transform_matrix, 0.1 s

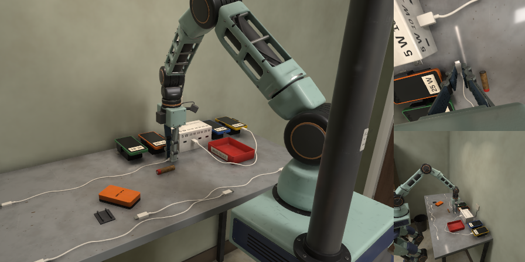R 573 -32 825, 0 0 -100, -100 9 0, 15. Base. Camera -269 574 1316, 71 -61 -36, -64 -77 3
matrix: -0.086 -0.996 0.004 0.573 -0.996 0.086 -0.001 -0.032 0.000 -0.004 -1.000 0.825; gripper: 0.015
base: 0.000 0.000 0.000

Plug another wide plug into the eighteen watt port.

matrix: 0.001 -1.000 0.004 0.573 -1.000 -0.001 0.000 -0.035 0.000 -0.004 -1.000 0.843; gripper: 0.000
